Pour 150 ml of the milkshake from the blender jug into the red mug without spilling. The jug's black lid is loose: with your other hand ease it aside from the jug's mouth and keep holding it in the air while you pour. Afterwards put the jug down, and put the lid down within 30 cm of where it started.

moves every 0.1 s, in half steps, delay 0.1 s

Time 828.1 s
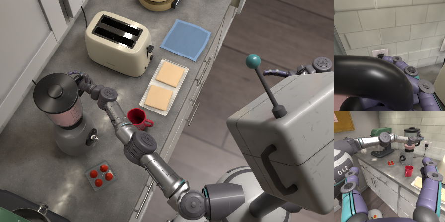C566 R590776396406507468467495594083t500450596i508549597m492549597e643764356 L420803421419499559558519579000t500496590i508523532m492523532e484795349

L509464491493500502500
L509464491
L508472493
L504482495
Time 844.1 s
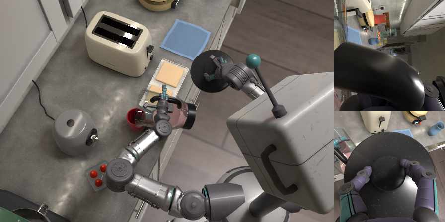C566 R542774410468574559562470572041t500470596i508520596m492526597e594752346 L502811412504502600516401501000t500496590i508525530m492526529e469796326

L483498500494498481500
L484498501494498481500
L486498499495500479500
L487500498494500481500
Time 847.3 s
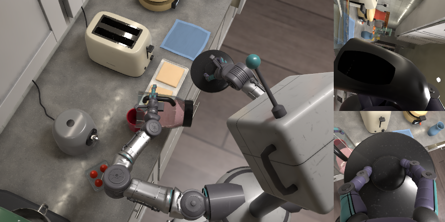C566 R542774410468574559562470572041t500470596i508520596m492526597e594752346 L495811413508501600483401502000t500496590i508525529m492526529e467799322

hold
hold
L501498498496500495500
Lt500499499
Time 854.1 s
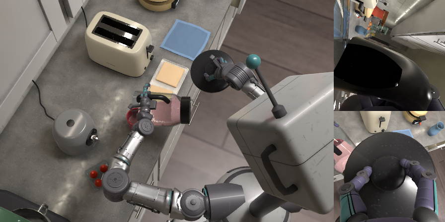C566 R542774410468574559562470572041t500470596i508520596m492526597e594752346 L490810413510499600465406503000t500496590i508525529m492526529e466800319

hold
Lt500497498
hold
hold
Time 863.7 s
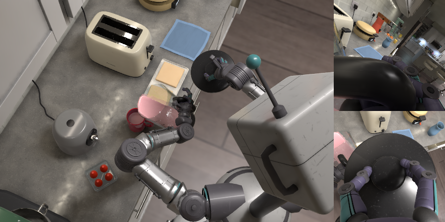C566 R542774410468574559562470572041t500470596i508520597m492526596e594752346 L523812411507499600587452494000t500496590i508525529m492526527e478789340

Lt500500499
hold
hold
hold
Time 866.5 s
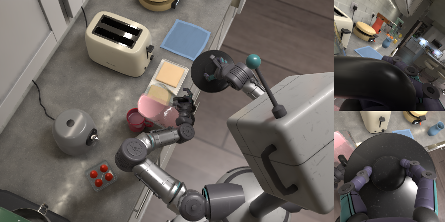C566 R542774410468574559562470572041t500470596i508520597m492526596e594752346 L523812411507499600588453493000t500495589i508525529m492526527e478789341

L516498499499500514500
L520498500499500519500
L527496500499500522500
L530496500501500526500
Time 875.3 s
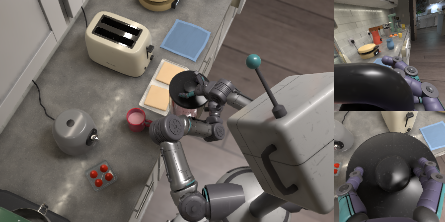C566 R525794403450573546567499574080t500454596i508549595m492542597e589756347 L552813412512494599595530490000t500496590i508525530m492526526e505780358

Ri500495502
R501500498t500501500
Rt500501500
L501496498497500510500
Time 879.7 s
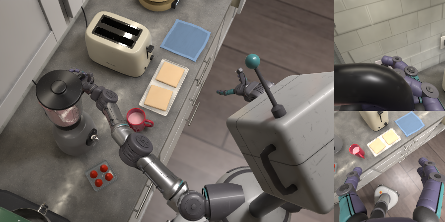C566 R556775395462574555582500557078t500455596i508544597m492544597e610741331 L422799421424490564558535574000t500496590i508525529m492526526e482792346

hold
L501494496490500500500
hold
hold
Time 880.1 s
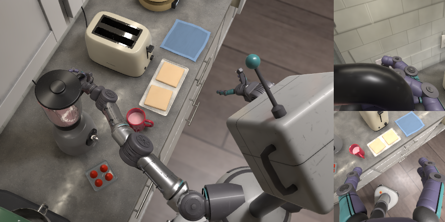C566 R556775395462574555582500557078t500455596i508544597m492544597e610741331 L421799421424492564558535573000t500496590i508525529m492526526e482791346

hold
L501496498490500500500
hold
R506498499
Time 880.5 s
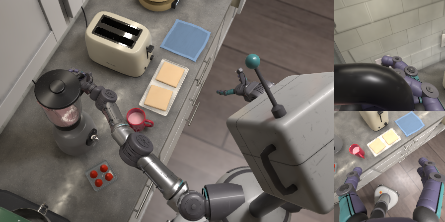C566 R556775395462574555582500557078t500455596i508544597m492544597e610741331 L421799421424493564559535573000t500496590i508525529m492526526e482791346

L504496498
hold
hold
hold
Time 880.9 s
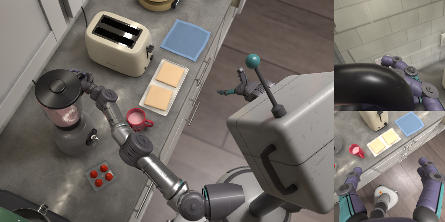C566 R556775395462574555582500557078t500455596i508544597m492544597e611741331 L422799421424493564559535573000t500496590i508525529m492526526e482791346

hold
hold
hold
hold
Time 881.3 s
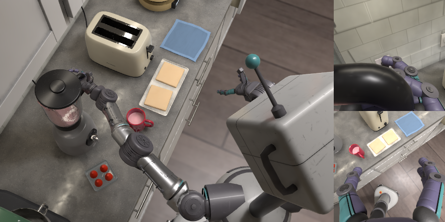C566 R556775395462574555582500557078t500455596i508544597m492544597e611741331 L422799421424493564559535573000t500496590i508525529m492526526e482791346

hold
hold
hold
hold
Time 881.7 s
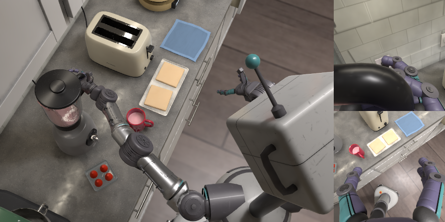C566 R556775395462574555582500557078t500455596i508544597m492544597e611741331 L422799421424493564559535573000t500496590i508525529m492526526e482791346

hold
hold
hold
hold
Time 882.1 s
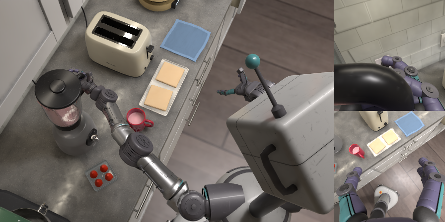C566 R556775395462574555582500557078t500455596i508544597m492544597e610741331 L422799421424493564559535573000t500496590i508525529m492526526e482791346

hold
hold
hold
hold
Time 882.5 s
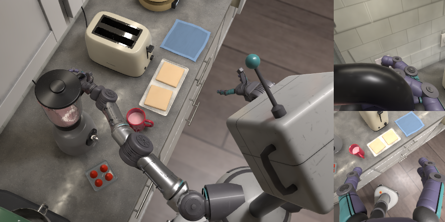C566 R556775395462574555582500557078t500455596i508544597m492544597e611741331 L422799421424493564559535573000t500496590i508525529m492526526e482791346

hold
hold
hold
L501498496496500499500
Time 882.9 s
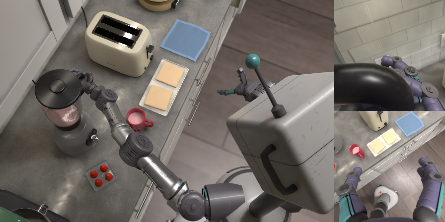C566 R556775395462574555582500557078t500455596i508544597m492544597e611741331 L422799421424493564559535573000t500496590i508525529m492526526e482791346

L499500494498500496500
L499502494498500496500
L499502494500500497500
L499502494501500496500
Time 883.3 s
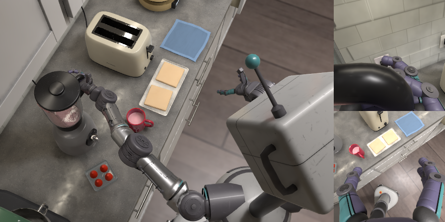C566 R556775395462574555582500557078t500455596i508544597m492544597e610741331 L421800420424493564560530574000t500496590i508525529m492526526e481792345

L498502496502498494500
L498502496500498493500
L501500496500500493500
L501500496502500494500
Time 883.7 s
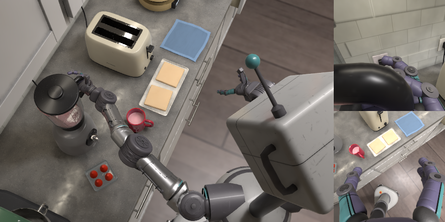C566 R556775395462574555582500557078t500455596i508544597m492544597e611741331 L421801420423494563561521576000t500495590i508525529m492526526e481792345

L501500496502500494500
L500502497502500494500
L500502497503500492500t500498500
L500502497504500491500
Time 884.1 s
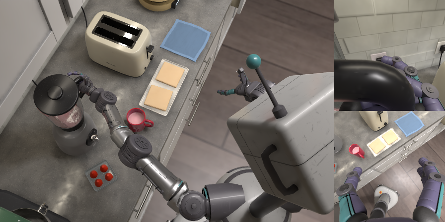C566 R556775395462574555582500557078t500455596i508544597m492544597e611741331 L421802419423494563562514577000t500495590i508525529m492526526e481793345

L500502497506500492500
L498504499505500494500
L498504499504500495500
hold
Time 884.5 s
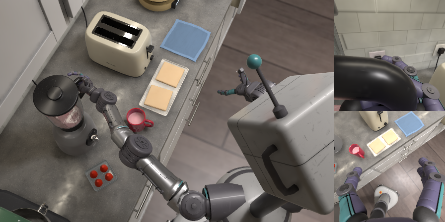C566 R556775395462574555582500557078t500455596i508544597m492544597e611741331 L420803419422495562562508578000t500495590i508526529m492526526e481793345

L500500497500502497500
hold
Lt500499499
hold
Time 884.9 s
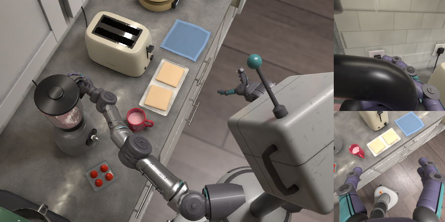C566 R556775395462574555582500557078t500455596i508544597m492544597e610741331 L420803419422496563562507578000t500495590i508526529m492526526e481793345

hold
hold
hold
L498502499508502499500t500500499i500483486m500481488
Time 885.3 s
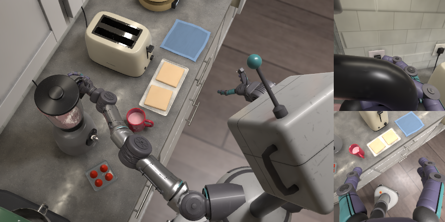C566 R556775395462574555582500557078t500455596i508544597m492544597e610741331 L420803419422496562562507578000t500496590i508526529m492526526e481793345

Lt500499500i500495493m500492492
Lt500488499i500509516m500508517
Lt500481498i500496555m500497556
Lt500481496i500469569m500471570
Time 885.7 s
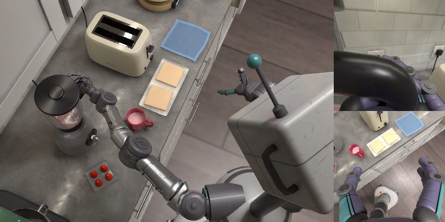C566 R556775395462574555582500557078t500455596i508544597m492544597e610741331 L420803419422494563562505578000t500490593i508535542m492535541e481794345

Lt500484494i500461560m500461561
hold
Lt500491493i500474515m500472516
Lt500494495i500483507
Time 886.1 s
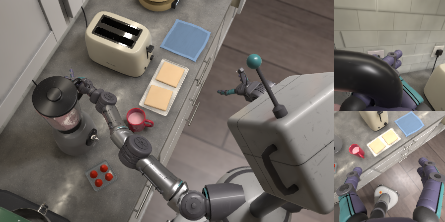C566 R556775395462574555582500557078t500455596i508544597m492544597e610741331 L420803419422494563563504578000t500478590i508507598m492509597e481794345

Lt500494494i500485505
Lt500495495
L501498498500500500500t500495494i500491502m500490503
Lt500493492i500492502
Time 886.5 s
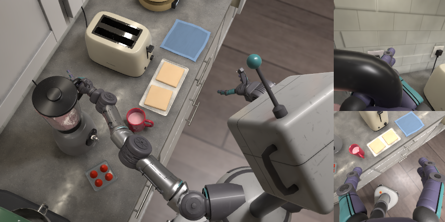C566 R556775395462574555582500557078t500455596i508544597m492544597e610741331 L420803419422494563562504578000t500475586i508503600m492505600e481794345

Lt500493492
Lt500499497i500494502m500493502
Lt500504502i500491503m500490503
Lt500521512i500479504m500477505
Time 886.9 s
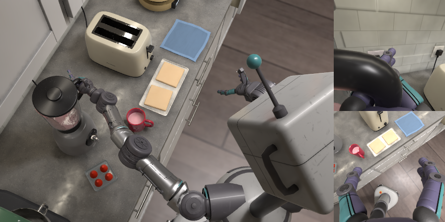C566 R556775395462574555582500557078t500455596i508544597m492544597e610741331 L421803419422494562562504578000t500474584i508504600m492505599e481794345

Lt500543516i500463502m500461503
Lt500565512i500453499m500454500
Lt500564507i500456497m500456496
Li500468493
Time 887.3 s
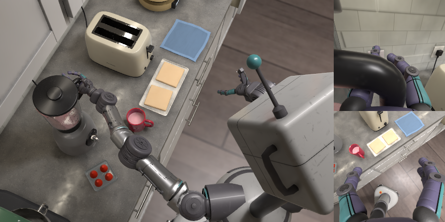C566 R556775395462574555582500557078t500455596i508544597m492544597e610741331 L420803419422494563562504578049t500527600i508466603m492468603e480794345

R500500500 Lt500521495i500486495m500484495
Li500493497
L500500500t500504499i500497498m500494497
Lt500502500m500494497
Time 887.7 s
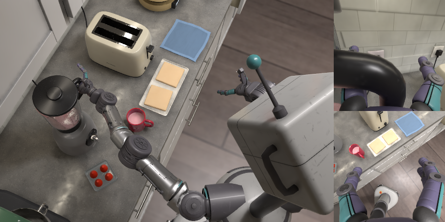C566 R556775395462574555582500557078t500455596i508544597m492544597e610741331 L420803419422494563563504578083t500548595i508452598m492455600e481794345

Lt500501501
Lt500501501m500494498
L507500498t500501501i500499500
L519500494t500501500
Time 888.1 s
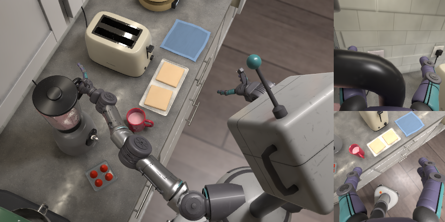C566 R556775395462574555582500557078t500455596i508544597m492544597e610741331 L421803419422494563563504578083t500549596i508451597m492451598e480793344

L529500491t500501500i500500499m500499498
L535500489m500501499
L538502488
L538502488
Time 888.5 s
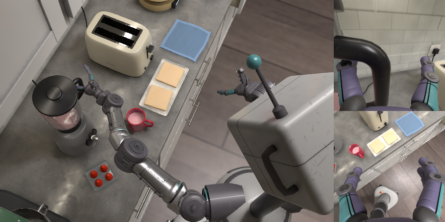C566 R556775395462574555582500557078t500455596i508544597m492544597e610741331 L428804417422494563563504578083t500550596i508452597m492451597e477789339

L538502488i500499500
L541502488
L546502484
L554504480
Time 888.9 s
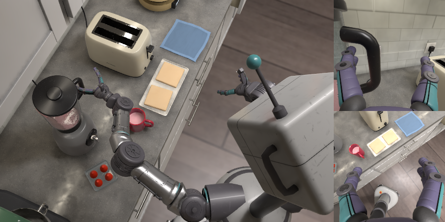C566 R556775395462574555582500557078t500455596i508544597m492544597e610741331 L437804414422494563563504578083t500550596i508450597m492451596e475786336

L557504477
L558504475
L550504479
L535502486
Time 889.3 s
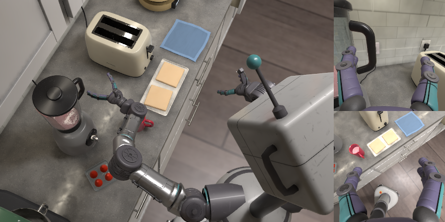C566 R556775395462574555582500557078t500455596i508544597m492544597e610741331 L449805409422494563563504578083t500550596i508451597m492451596e474784333

L519500491
hold
hold
hold
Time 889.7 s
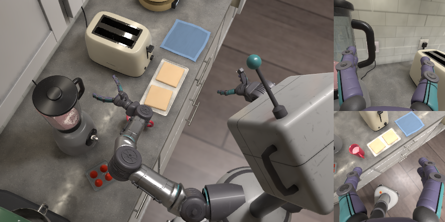C566 R556775395462574555582500557078t500455596i508544597m492544597e610741331 L452805408422494563563504578083t500550596i508451597m492451596e474784332

L502500501
hold
hold
hold
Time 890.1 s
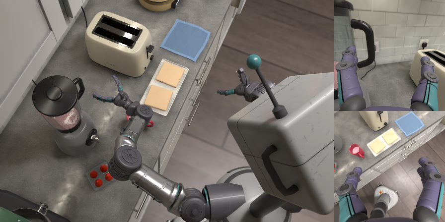C566 R556775395462574555582500557078t500455596i508544597m492544597e610741331 L452805408422494563563504578083t500550596i508451597m492451596e474784333

hold
hold
hold
hold
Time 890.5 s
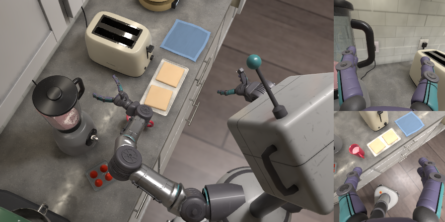C566 R556775395462574555582500557078t500455596i508544597m492544597e610741331 L452805408422494563563504578083t500550596i508451597m492451596e474784333

hold
hold
hold
hold
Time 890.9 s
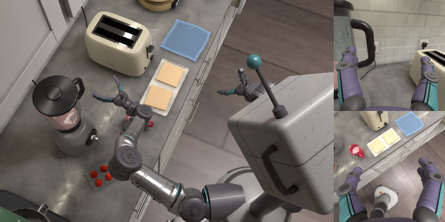C566 R556775395462574555582500557078t500455596i508544597m492544597e610741331 L452805408422494563563504578083t500550596i508451597m492451596e474784333

hold
hold
hold
hold
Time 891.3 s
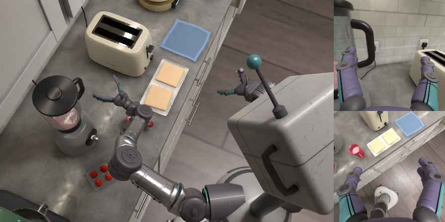C566 R556775395462574555582500557078t500455596i508544597m492544597e610741331 L452805408422494563563504578083t500550596i508451597m492451596e474784333

done
